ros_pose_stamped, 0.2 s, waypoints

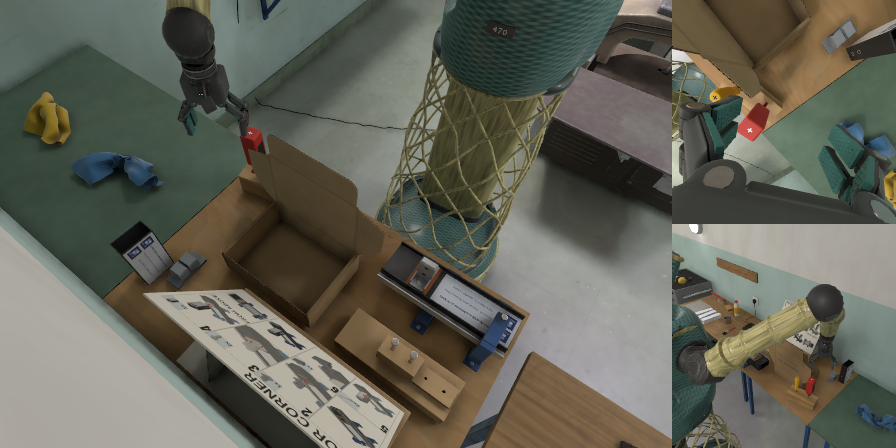R 639 -453 299, 0 0 -100, 49 -87 0, 104. Base. Camera 1102 124 988, -46 -27 -84, -51 86 0
pose: {position: {x: 0.6386, y: -0.4532, z: 0.2993}, orientation: {x: 0.967, y: 0.253, z: -0.002, w: 0.000}}
gripper: {position: 0.1038}
base: {forward: 0.0000, left: 0.0000, turn_left: 0.000}

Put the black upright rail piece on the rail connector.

pose: {position: {x: 0.6957, y: -0.4675, z: 0.2887}, orientation: {x: 0.949, y: 0.316, z: -0.002, w: 0.000}}
